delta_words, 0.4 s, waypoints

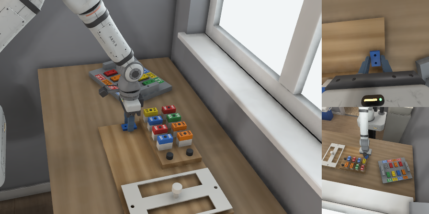R -57 752 962, 0 100 0, -33 0 94, 32. Camera 776, 4 57 82, 100 -7 0

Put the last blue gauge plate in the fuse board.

R right 0 tipaway 0 close 8
